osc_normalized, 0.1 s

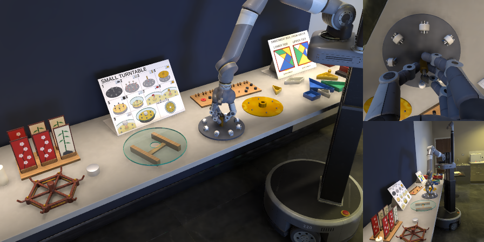R 509 370 64, 6 0 -100, 100 3 6, 14, tips 0 -19 175, 30 4 175, 0 18 178, -30 4 175. Base. Camera 79 1804 972, 35 -77 -53, -92 -40 -4

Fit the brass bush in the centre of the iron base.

[0.000, 0.000, 0.000, 0.000, 0.000, 0.000, 1.00, 0.000, -0.015, 0.007, 0.000, 0.000, 0.000, 0.000, 0.019, 0.006, 0.000, 0.000, 0.000, 0.000, 0.000, 0.000]
